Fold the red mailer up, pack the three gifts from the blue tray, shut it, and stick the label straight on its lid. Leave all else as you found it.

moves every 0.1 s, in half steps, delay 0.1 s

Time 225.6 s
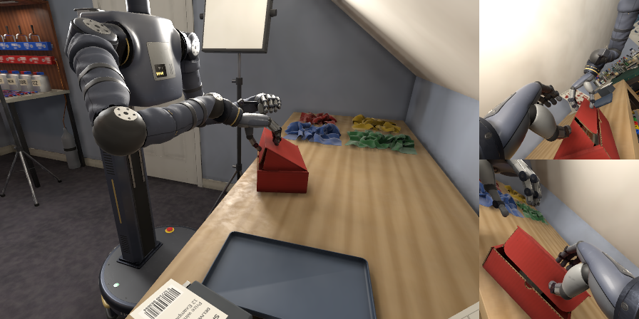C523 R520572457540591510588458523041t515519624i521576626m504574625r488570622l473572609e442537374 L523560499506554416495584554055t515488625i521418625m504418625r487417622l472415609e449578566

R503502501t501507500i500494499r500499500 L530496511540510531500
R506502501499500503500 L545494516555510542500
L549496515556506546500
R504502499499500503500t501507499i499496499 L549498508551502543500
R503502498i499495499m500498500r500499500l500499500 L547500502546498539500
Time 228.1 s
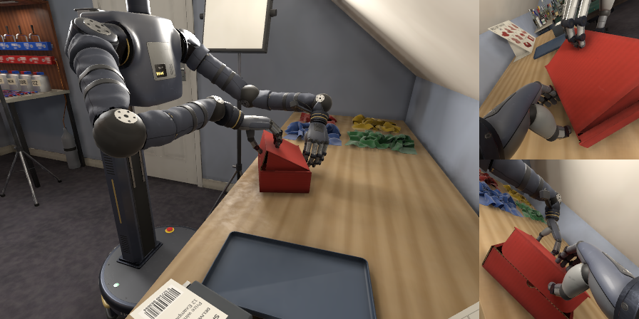C523 R521574457544589511586454522042t515518624i521575626m504574626r488568621l473570609e440540374 L557593475478597496510507599055t515488625i520418625m504418625r487417622l472415609e507548542

R494524499502500492500t500503500 Li501500501
R496528501t500505500i500494499m500496499
R496528501500500500500t500507500i499492499m500494499e492508503
Rt501508500i500492499m500494499 Li502499500
Rr500498499
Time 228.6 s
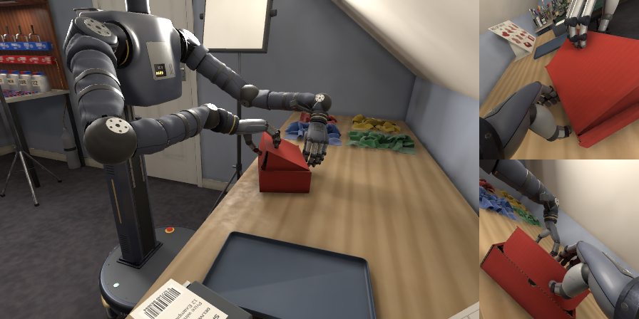C523 R520575457549586512583449522043t515520624i521578626m503577626r487571622l473570609e437542374 L557593475478598496510507599055t515488625i520418626m504418625r487417622l472415609e507548542

Rt501507499
Li502499500
R502520499r500499500 L499502498500502500500i503499500
R506514498500500507500
R509508499500500510500
R513502498498500511500 Li502498500
R513498498t500508499i500494499m500496499
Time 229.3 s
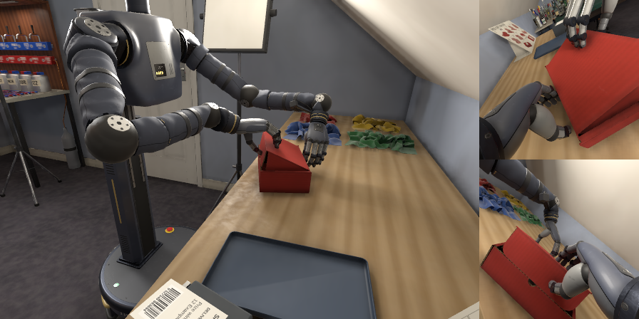C523 R521575457546588512585452522042t515519624i521576626m504576626r487571622l473570609e439540374 L557593475479598496510507599055t515488625i521418625m504418625r487417622l472415609e507548542

R512492497497500507500r500499500 Li502498500
R509492496499500506500
R506496498t500508499
Rt500505499i499499500m500499500
Rt500504499
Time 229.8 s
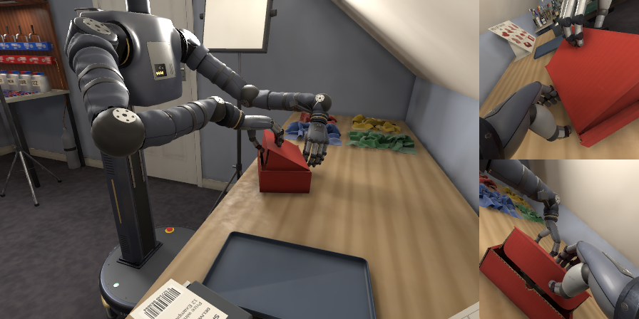C523 R522573456543590512587456522038t515520624i521573625m504572625r487570622l473570609e441538374 L557593475479598496510507599055t515488625i521418625m504418625r487417622l472415609e507548542

Rt500503500i500500501
R501508497501500497500t500502500
R498516497502500492500m501500500
R495522496502500489500m500501500
R495524496502500489500t499503500
R496520498
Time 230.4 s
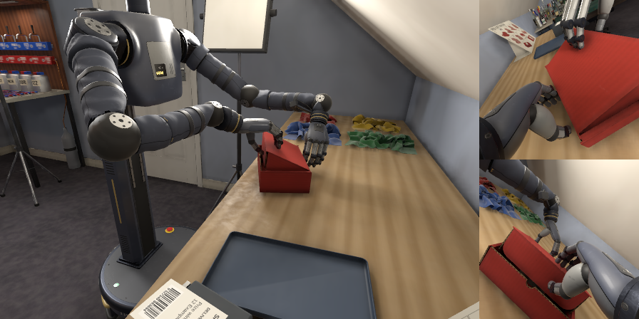C523 R522576456548587513584451522040t516518624i522574626m504573625r487570622l473570609e437542374 L557593475479598496510507599055t515488625i521418625m504418625r487417622l472415609e507548542

Li501499500
hold
Rt499503499
hold
R501500497496500512500t499501500
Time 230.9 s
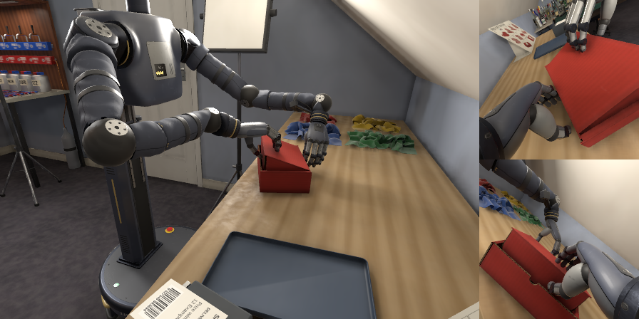C523 R521577456549586513583449522041t516517625i522574626m504573625r487570622l473570609e436543375 L557593475479598496510507599055t515488625i521418625m504418625r487417622l472415609e507548542

R499496498493500532500t500500501i500501500e549450493 Lt500501500i500498500
R494498499489498541500t500499500i500502500m500501500r500502500l500502500 L508492504500494500500
R488504501488498540500t500498500i500503500m500503500r500504500l500504500 L521476510500484500500
R486510500492498530500t500496500i500504500m500504500r500505500l500505500 L521454527499478503500i500501500
R486510500494500519500t500493500i500508500m500507500r500512500l501510500 L509432545500474507500
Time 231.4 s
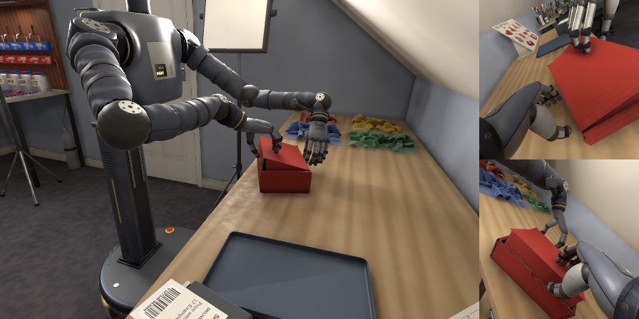C523 R519578455524597507594475525048t516515625i522578626m504578625r487572622l473573609e447532374 L560589476479598494503507600057t515489625i521416625m504418625r487417622l472415609e507548545

R488510501496500512500t500496500m500506500l500512500 L494424565500472510500
R491510501498500508500i499505499m501504499 L485426578498472508500
R491516501498500508500t499500500i499501500m501502500 L475444580497474507500
R488522501i500499500 L467462576498474504500
R490524500498500504500i500497500 L452478572496472501500
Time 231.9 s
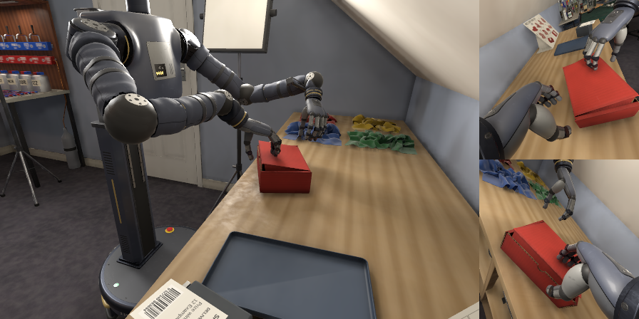C523 R516582455514599504595485526061t515510625i521585626m504587625r487583622l473585609e448532375 L555571496475596486475508597056t515489625i521417625m504418625r487417622l472415609e500551566

R494518499m500497500 L438482572492472496500
R498512501 L420486574492472491500
R500508500m500496500 L408488575489472488500
R500506500m500496500 L399490569490474485500e365514593
Rm500496500 L398494560491478484500e351536549
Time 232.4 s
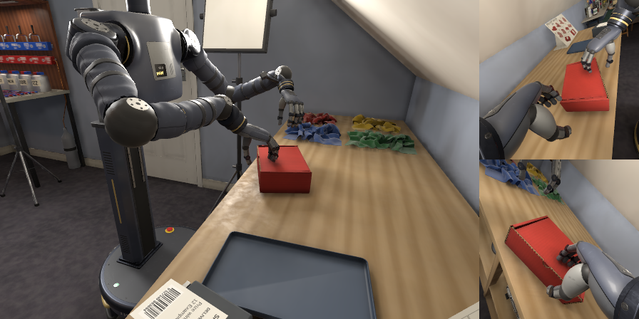C523 R515585455514599503596486526059t515510625i521583625m504585625r487583622l473585609e447534375 L537568513488596474454518587056t515489625i521417625m504418625r487417622l472415609e472556594

R499506498501500502500 L410498552493480486500e353554501
Rm500495500 L448502533497486492500e405538485
hold
hold
Rm501495500
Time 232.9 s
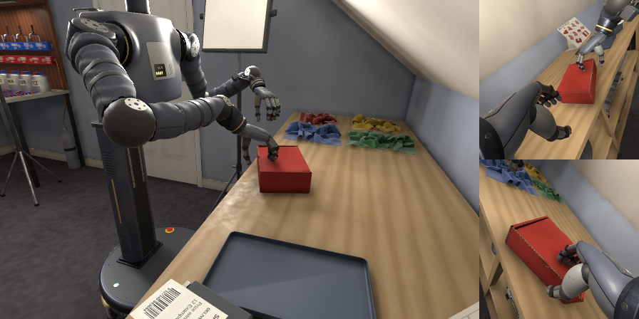C523 R515585455514599504595485526058t515510625i521583625m504584625r487583622l473585609e447534375 L522567522500595470445526580056t515489625i521417625m504418625r487417622l472415609e451563593

L500500500
Rt500499500i500499500m500496501r500499500l500499500
R502496499t500508499i500495500m500490500r500491500l500491500
R502480499499498503500t500510499m500489500r500490500l500490500
R504466499t500510500i500495500m500495500r500495500l500495500
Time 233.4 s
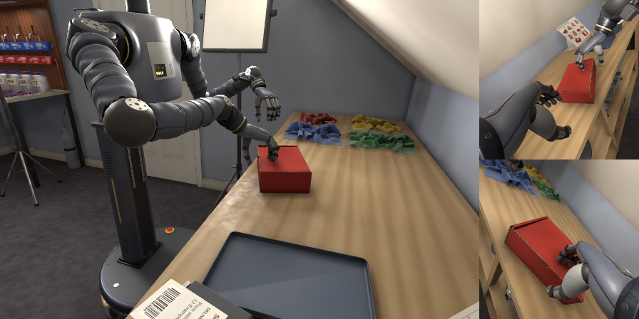C523 R515583455513599504595486526046t515516624i521579625m504575625r487576622l473578609e447533375 L522567522499595470446525580056t515489625i521417625m504418625r487417622l472415609e452563594

R503458498t500503500i500495500m500497500r500497500l500497500e510472493
R499460491501500497500t500502500i500495500e500474486
R494462477502502492500t500503500i500498500e481480476
R486464454504508485500t501513497i500494499m500496499
R477464428507512478500t500504500i500498500m500499500
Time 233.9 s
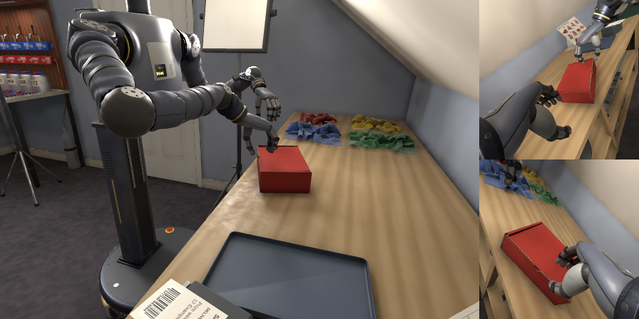C523 R515574452517598504595482525036t515522624i521573625m504572625r487573622l473575609e444527370 L523567522499595470446525580056t515489625i521417625m504418625r487417622l472415609e452563594

R470466407507514471500t500497500i500500501m500501500
R464468391507516464500i500502501
R470476414504514471500i500501500e389482462
R485490460e448488485
Re491496497
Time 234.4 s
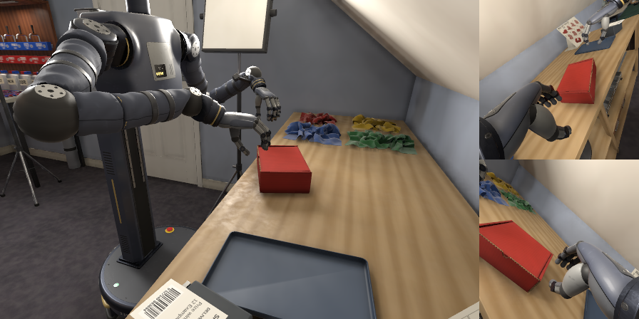C523 R508565429542591506590457512036t515521624i521572625m504573625r487573622l473575609e418525359 L522567521500595470446525580056t515489625i521417625m504418625r487417622l472415609e452563594

hold
hold
R497500499 B498500494
B491500479
L499500498 B483501460
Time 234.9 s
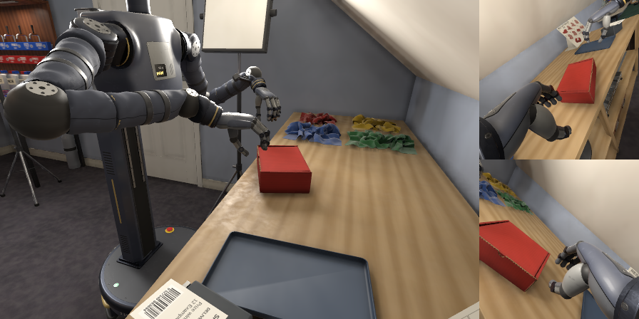C523 R506566428542591505590458510037t515521624i521572625m504573625r487573622l473575609e414524359 L522567519499595470447525581056t515489625i521417625m504418625r487417622l472415609e452563593

R494498499 L496498498 B478501446
B477501442
B479501448
B484501461
B492500482
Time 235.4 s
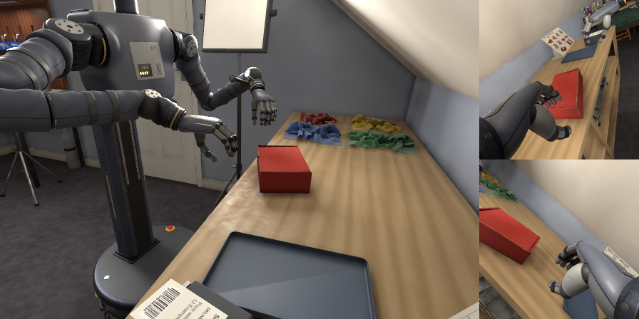C523 R483566415542591497590458495037t515521624i521572625m504573625r487573622l473575609e378524364 L515567503494595471462525589056t515489625i521417625m504418625r487417622l472415609e460563587

hold
R506502501 L504502502
hold
hold
R497498499
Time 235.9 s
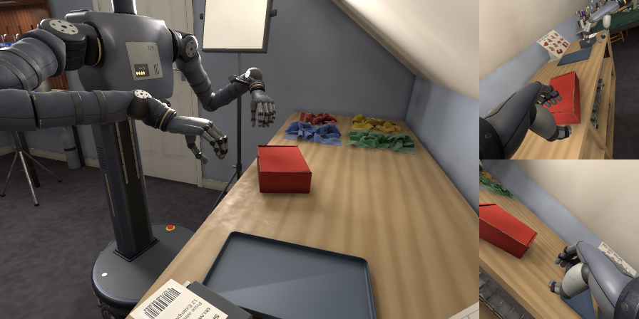C523 R481566415542591497590458493037t515521624i521572625m504573625r487573622l473575609e378525365 L514567502493595471464525590056t515489625i521417625m504418625r487417622l472415609e460563587

hold
hold
R464502444499512491500
R427502390498524479500
R411500367496526476500
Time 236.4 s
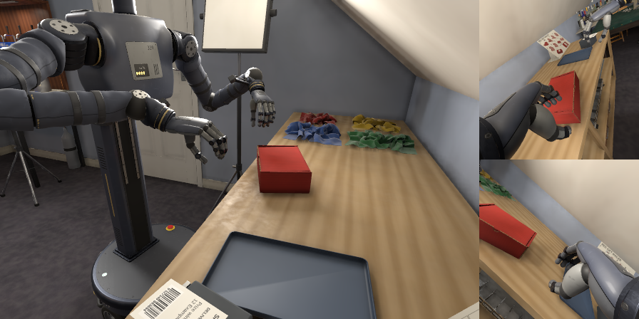C523 R477566407545589494588454488037t515521624i521572625m504573625r487573622l473575609e364521365 L515567502493595471463525590056t515489625i521417625m504418625r487417622l472415609e460563587

R420500373494524477500
R435502380493524478500
R444504386494524480500
R451504393495522482500
R454502398493520483500
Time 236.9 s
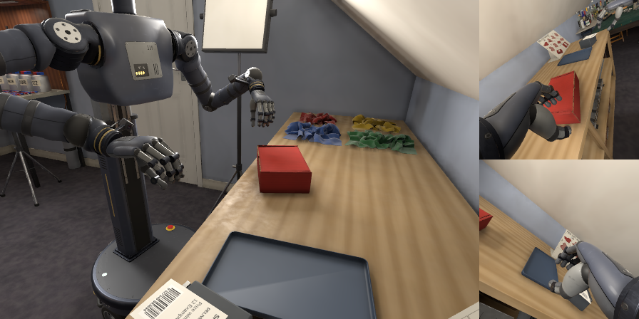C523 R458566371560576476571436472037t515521624i521572625m504573625r487573622l473575609e343507370 L514567502493595471463525590056t515489625i521417625m504418625r487417622l472415609e460563587

R462502405493520486500
R468502411494518487500
R475502420495514489500
R477500428493512490500
R480500436494512492500
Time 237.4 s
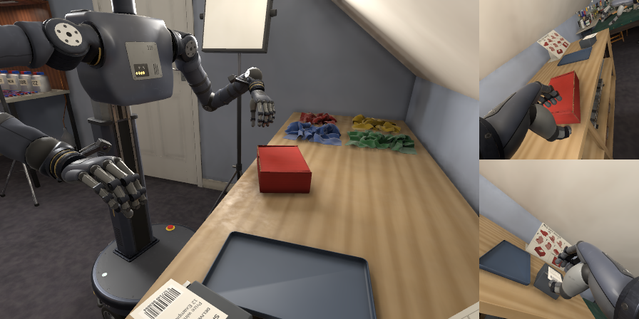C523 R450566350564568465560427467037t515521624i521572625m504573625r487573622l473575609e340504371 L514567502493595471463525590056t515489625i521417625m504418625r487417622l472415609e460563587

R485500443495510493500
R490502454498506497500
R496502462499504498500
R502510467
R513520469
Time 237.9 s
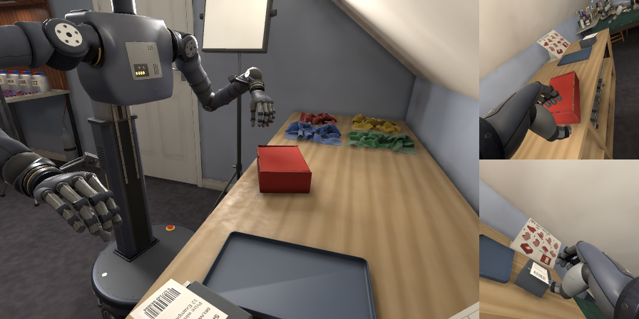C523 R447566336564565459554424465037t515521624i521572625m504573625r487573622l473575609e341505370 L514567502493595471463525590056t515489625i521417625m504418625r487417622l472415609e460563587

R527536472e529538490
R540550473
R551558475
R550560481
R532538490
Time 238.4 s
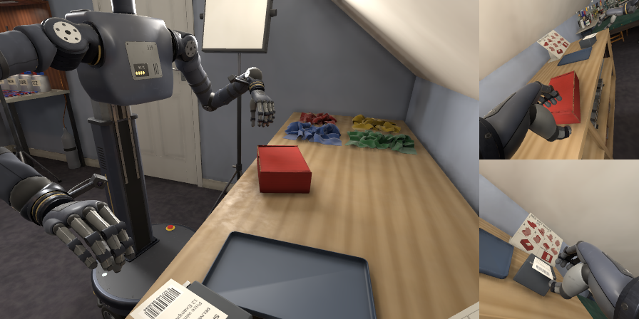C523 R457578329564564459554424465037t515521624i521572625m504573625r487573622l473575609e352519368 L514567502493595471463525590056t515489625i521417625m504418625r487417622l472415609e460563587

R511514498
hold
hold
hold
hold
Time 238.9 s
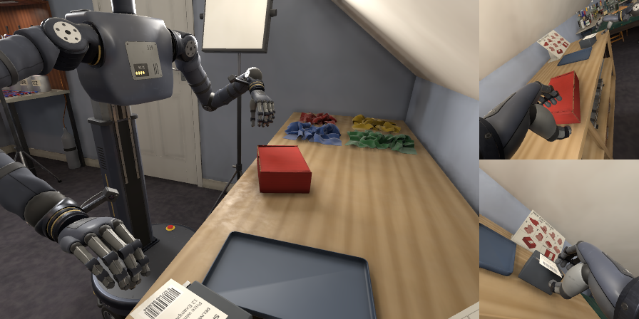C523 R459581328564564458554424465037t515521624i521572625m504573625r487573622l473575609e353521368 L514567502493595471463525590056t515489625i521417625m504418625r487417622l472415609e460563587

hold
R499498498
hold
hold
hold
R512504492
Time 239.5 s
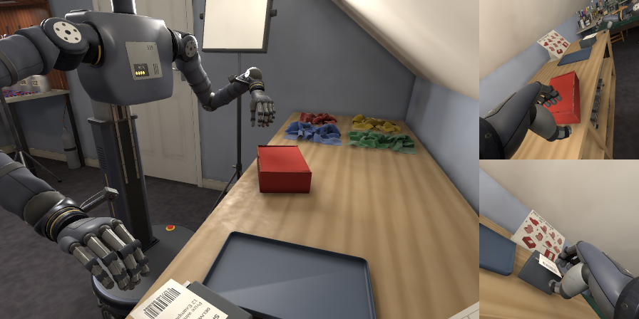C523 R459581328564565459554424465037t515521624i521572625m504573625r487573622l473575609e353521368 L514567502493595471463525590056t515489625i521417625m504418625r487417622l472415609e460563587

R523508484500502500500
R529508482
R529506482
R525504483
R521504485
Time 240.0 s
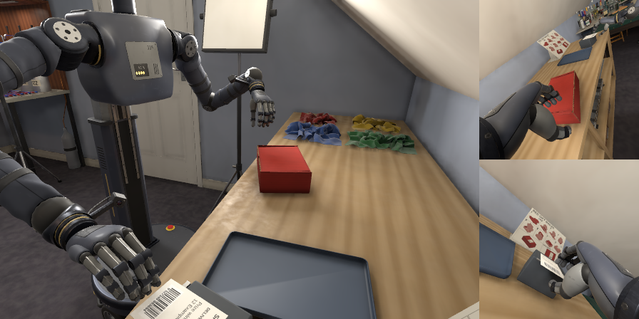C523 R466583324564565458554424465037t515521624i521572625m504573625r487573622l473575609e359526368 L514567502493595471463525590056t515489625i521417625m504418625r487417622l472415609e460563587

R518502488
R516502489
R510500493
hold
hold
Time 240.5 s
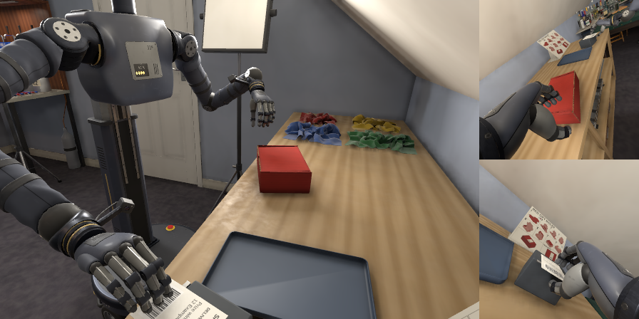C523 R470584321564565458554424465037t515521624i521572625m504573625r487573622l473575609e362527368 L514567502493595471463525590056t515489625i521417625m504418625r487417622l472415609e460563587

hold
Rt500503500i500496500m500496500r500496500l500496500
Rt500504500i500495500r500495500l500495500
Ri500495500m500496500r500495500l500495500
Rt500503500i500495500m500496500r500495500l500495500
Rt500503500i500495500m500496500r500495500l500495500
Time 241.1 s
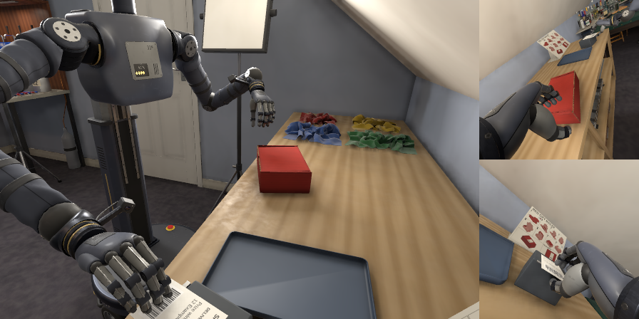C523 R469584321564565458554424465028t515525624i521567625m504569625r487568622l473570609e362527368 L514567502493595471463525590056t515489625i521417625m504418625r487417622l472415609e460563587

Ri500495500m500496500r500495500l500495500
Rt500503500i500495500m500496500r500495500l500495500
Rt500503500i500495500m500496500r500495500l500495500
Rt500503500i500494500m500496500r500495500l500495500
Rt500504500i500494500m500496500r500495500l500495500
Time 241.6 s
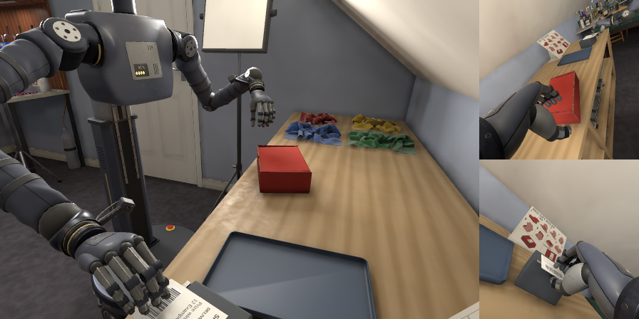C523 R469584321564565458554424465017t515529624i521559626m504562625r487560622l472562609e362527368 L514567502493595471463525590056t515489625i521417625m504418625r487417622l472415609e460563587

Rt500504500i500494499m500496500r500495500l500495500
Rt500504500i500494499m500496500r500494500l500495500
Rt499504500i500496500m500496500r500495500l500495500
Rt499504500i500498500m500495500
Rt500505500i500501500m500495500
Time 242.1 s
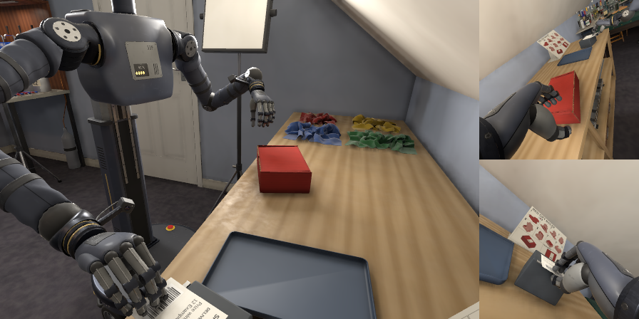C523 R469583322564564458554424465006t515533624i521552626m504556625r487552622l472554609e362527368 L514567502493595471463525590056t515489625i521417625m504418625r487417622l472415609e460563587

Rt500501500m500495500
Rt500503499i500496499m500501500r500496500l500497500
Rt501508497i500493498m500500498
hold
Rt501509497m500499499r501497499l500498500
